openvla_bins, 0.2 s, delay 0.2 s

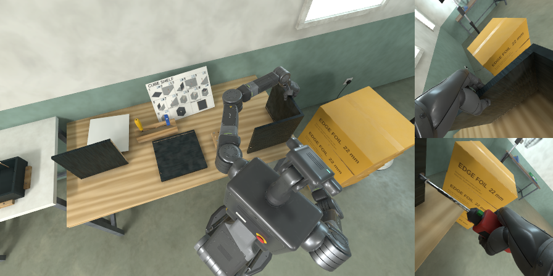R 590 135 1344, 5 50 86, 93 -34 14, 0, tips 15 37 120, 21 52 122, 5 44 119, -12 48 119, -28 73 109. L 484 -237 1303, -1 49 87, -98 18 -11, 8, tips 14 -32 124, 20 -56 125, 4 -54 125, -13 -53 121, -27 -52 108. Base. Camera 2033, -2 -51 -86

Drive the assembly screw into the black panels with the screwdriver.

128 128 128 128 128 128 0 128 128 128 128 128 128 128 128 128 128 129 129 128 126 128 128 128 128 128 128 128 0 128 128 128 128 128 128 128 127 129 128 128 128 128 128 128 128 128 128
